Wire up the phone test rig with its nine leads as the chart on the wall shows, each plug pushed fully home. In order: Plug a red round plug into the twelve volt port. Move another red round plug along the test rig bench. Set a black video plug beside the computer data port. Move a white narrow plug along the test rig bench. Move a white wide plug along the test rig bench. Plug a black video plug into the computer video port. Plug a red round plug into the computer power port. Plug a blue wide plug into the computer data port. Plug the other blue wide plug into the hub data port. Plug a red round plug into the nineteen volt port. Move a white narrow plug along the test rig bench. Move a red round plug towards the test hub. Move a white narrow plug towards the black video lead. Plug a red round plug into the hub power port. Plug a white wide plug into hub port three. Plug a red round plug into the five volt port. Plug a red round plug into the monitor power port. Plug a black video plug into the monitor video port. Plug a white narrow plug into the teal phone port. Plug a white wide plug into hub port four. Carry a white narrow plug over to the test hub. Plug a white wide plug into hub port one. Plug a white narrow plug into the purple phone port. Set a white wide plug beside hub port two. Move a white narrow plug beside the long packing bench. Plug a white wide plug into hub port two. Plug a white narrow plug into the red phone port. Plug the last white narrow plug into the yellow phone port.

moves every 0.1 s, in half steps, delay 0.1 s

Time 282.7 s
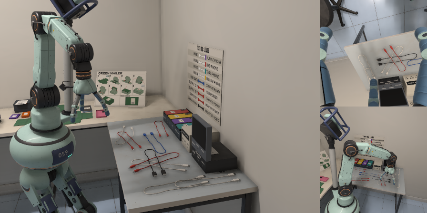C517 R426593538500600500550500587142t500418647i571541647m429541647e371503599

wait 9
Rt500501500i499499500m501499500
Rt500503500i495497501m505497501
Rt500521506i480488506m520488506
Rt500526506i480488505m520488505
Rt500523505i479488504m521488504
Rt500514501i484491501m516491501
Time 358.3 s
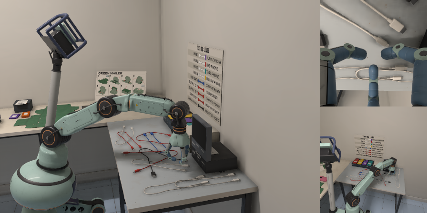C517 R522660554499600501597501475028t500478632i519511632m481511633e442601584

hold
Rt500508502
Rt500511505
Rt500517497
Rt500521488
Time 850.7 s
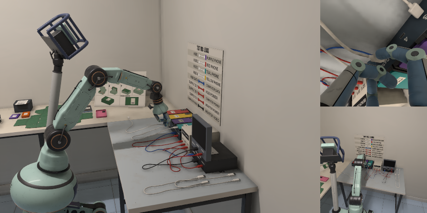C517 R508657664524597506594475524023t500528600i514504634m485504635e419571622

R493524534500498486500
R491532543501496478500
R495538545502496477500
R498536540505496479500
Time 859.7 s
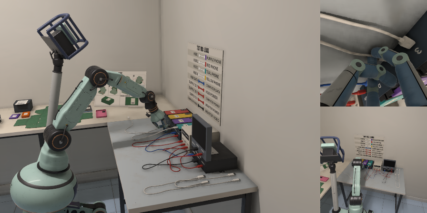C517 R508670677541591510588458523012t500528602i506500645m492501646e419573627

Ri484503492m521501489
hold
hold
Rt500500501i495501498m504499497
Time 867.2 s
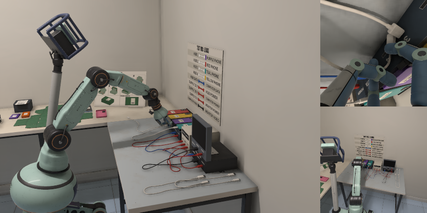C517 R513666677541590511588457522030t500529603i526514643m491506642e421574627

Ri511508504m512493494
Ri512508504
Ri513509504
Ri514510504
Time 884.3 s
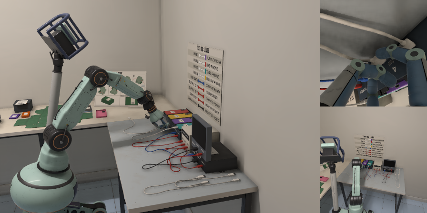C517 R509670677550587503582451530022t500528601i514505636m487504634e418572628

R500500497519492491500
hold
hold
R500498500
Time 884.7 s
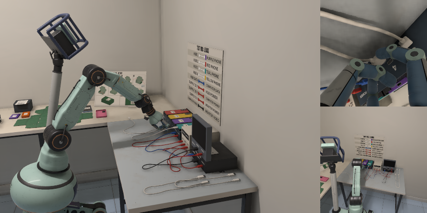C517 R509671677554583515578444528022t500528601i514505636m487504634e416571626

R501498498502498501500t500501501
R507498500505498503500t500500499
R516498502508500506500t500500498
R518498503507500505500
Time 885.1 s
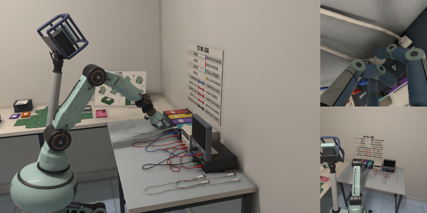C517 R510670677552583517579445527022t500528601i514505636m487504634e417571625

R513500502503500502500
R510500503t500500501
R510500503
R508498503
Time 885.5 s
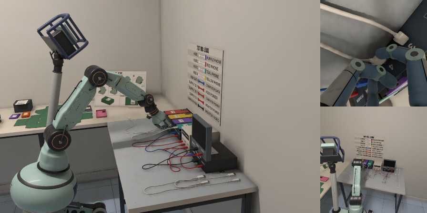C517 R513670678551584519580446526022t500528600i514505636m487504634e419572626

R506496502
R506496502
R506498502
R504498501
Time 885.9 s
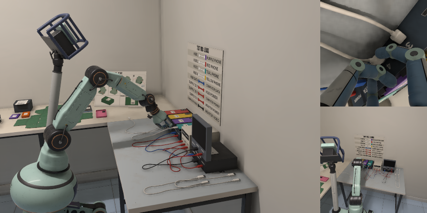C517 R514670678551584519580446526021t500528601i514503635m487503633e419573626

hold
hold
hold
Ri489499500m510499501
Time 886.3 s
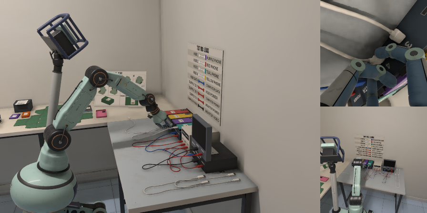C517 R514669678551584519580446526021t500528601i514503635m488503633e419573626

Ri488499499m511498500
Rt500500501m511499498
Ri488500495
hold
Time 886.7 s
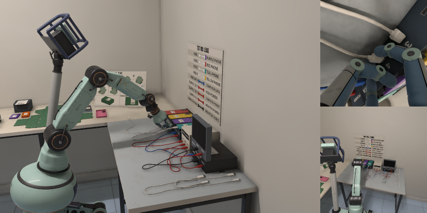C517 R514669678551584519580446526021t500528601i515501639m488500637e419573626

hold
Rt500500498
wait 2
R507500500
R510498500
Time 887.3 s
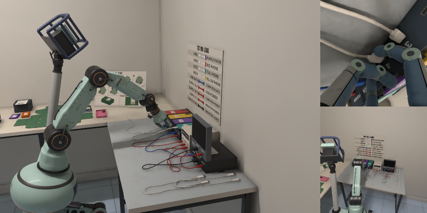C517 R514669678551584519580446526020t500528600i514501638m488500637e420573626

R510498500
R510498503
R512500504
R513500502
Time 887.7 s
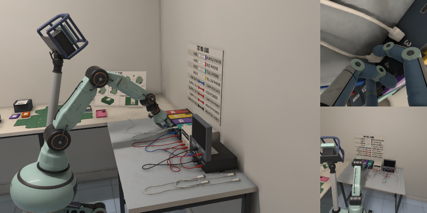C517 R515669678551584519580446526021t500528600i515499638m488498636e420573626

hold
hold
R504500501
hold
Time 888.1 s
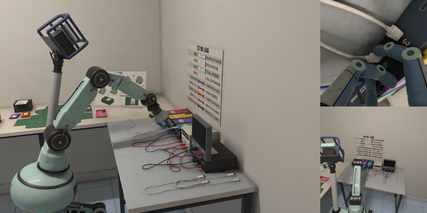C517 R516669678551584519580446526020t500528600i515500638m489498635e421574626

hold
R500500500
R498500499
R498502499
hold
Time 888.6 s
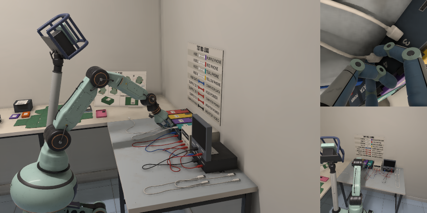C517 R515669678551584519580446526020t500528600i515500639m489499636e420573626

R500500500
hold
Ri505504498m492504502
Ri506506498m491508502
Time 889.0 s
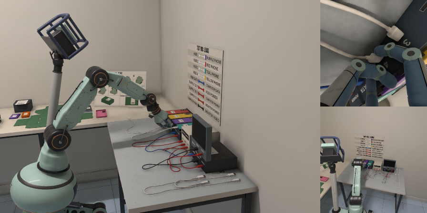C517 R515669678551584519580446526021t500528600i516502638m488500636e420573626

Ri505508498m491511504
Ri510510503m488512505
Rt500500501i505505505m490511506
Ri502501504m489513505
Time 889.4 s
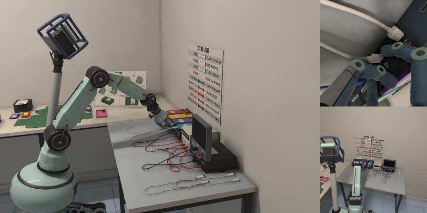C517 R515669678551584519580446526036t500528600i525512640m478507640e420573626

Rt500500502i500499503m491514505
Rm491516505
Rm493516504
Rm493517504
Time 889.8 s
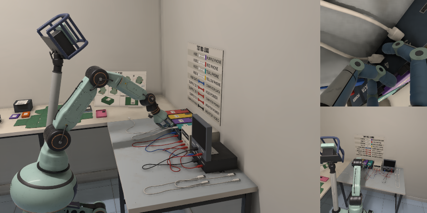C517 R514669678551584519580445525038t500528602i525511643m476510643e420573626

Rm494517503
Rm495516502
hold
Rm496514501
R503496500498498503500
R494494498495500507500m496513500
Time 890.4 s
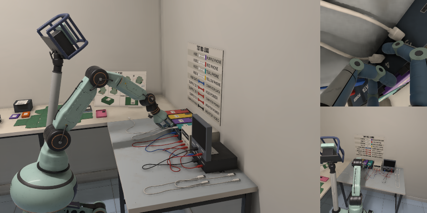C517 R514669678551584518580446525038t500528602i525511643m476511644e420573626

R484490498493504513500m496511500
R475488497492506519500m497505499
R476490495493506517500m500494500
R485494497496504509500i498501502m503491501
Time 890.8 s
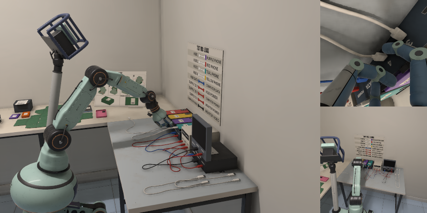C517 R510667677543589512586455524044t500528602i525511643m473521643e419572626

R493498500i498501503m505493502
Ri497501503m505496502
Rm503498502
Rm502499501
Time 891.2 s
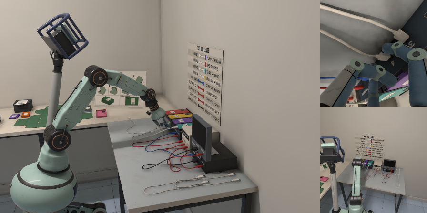C517 R509667676541590511587457523037t500528602i523512646m477513646e418572626

R498500499
R495500497
R492500497499502502500
hold
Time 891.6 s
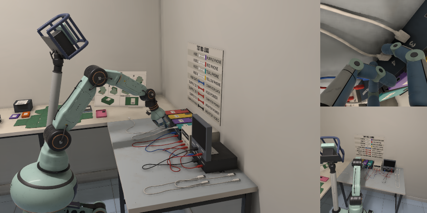C517 R508667676541591510588458523036t500528602i522512646m478512646e418572626

hold
hold
Ri492496501m508496501
hold
Ri491495500m509495500
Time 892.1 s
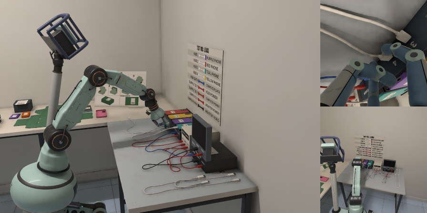C517 R507667676541591510588458523031t500528602i518511647m482510647e418572626

Ri489494498m511494498
Ri489494497m511494497
hold
hold
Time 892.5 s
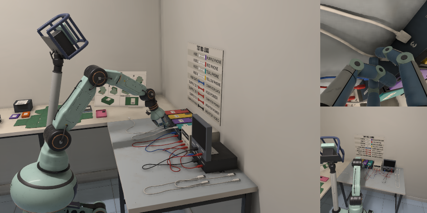C517 R508667676541591510588458523015t500528602i508505646m492505646e418572626

hold
hold
Rt500500498
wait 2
R500500500
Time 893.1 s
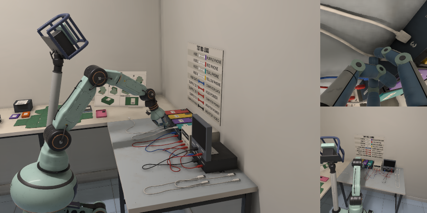C517 R508667676541591510588458523015t500528600i508505646m492504646e418572626

R504500501
R506500502t500500501
R508502503t500500502
R510502503
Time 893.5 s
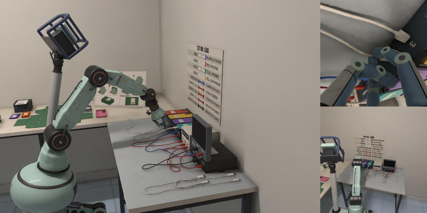C517 R509667676540591510588458523014t500528601i508502646m492502646e419573627

R510500503
R510500503
R512500504t500500498
R515500503
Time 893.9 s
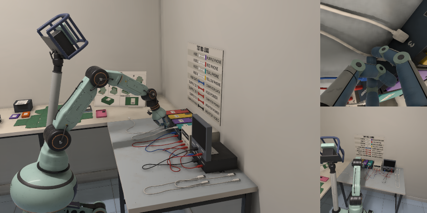C517 R510667677540591510588459523013t500528602i508499645m493499645e420573627

R515500503
R515500503i495505500
R513496502i496504499m503504499
R515494503t500500501i494508499m505510500
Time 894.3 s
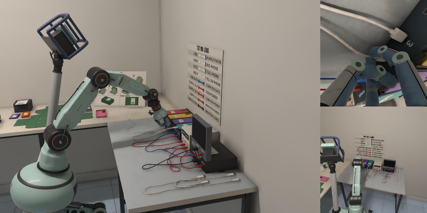C517 R512667677540591510588459523013t500528600i507497644m494496644e421575628

R517496504t500500502i492512499m505513501
R502500501500500500500i493512500m504514502
R500500500501500498500m502515503
Ri494513500m502515503
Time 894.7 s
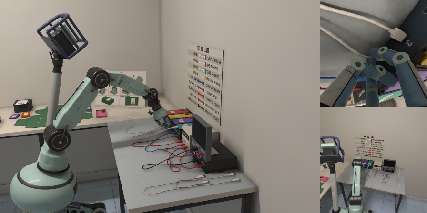C517 R511667677540591510588459523010t500528602i505501644m494499644e421574628

Rt500500498i493511499m503515503
Ri492512499
hold
R512496504i509505501m491505501
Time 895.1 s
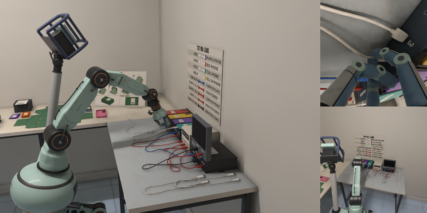C517 R511667677540591510588459523010t500528600i505502645m494501645e421574628

Ri508504500m492504500
R510496503t500500501i508504500m492505500
Rt500500502i506508500m494508500
Ri504513500m495511500
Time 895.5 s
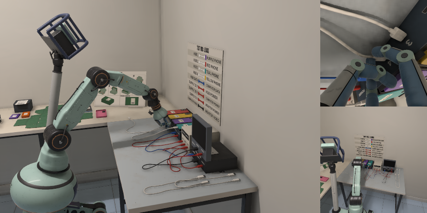C517 R512667677540591510588459523019t500528601i511499642m487503643e421574628

Ri504518502m494513501
Ri509521506m490514504
Rt500500498i509522505m495502503
Ri507507504m499495502
